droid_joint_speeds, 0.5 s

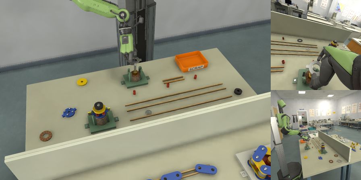R joints -45 58 133 -62 105, 306 -337 943, 19 22 -96, 67 -75 -4, 30, tips 16 16 108, 16 78 108, 6 44 64, -10 42 57. Torso joints 832. Base. Camera 1087 -935 1749, -55 42 -72, 62 79 -1

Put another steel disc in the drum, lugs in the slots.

[0.08, -0.32, -0.36, 0.52, -0.51, 0.83, 0.000, 0.000, 0.000, 0.000, 0.000, 0.000, 0.000, 0.000, 0.000, 0.000, 0.000, 0.000, 0.000, 0.000, 0.000, 0.000]
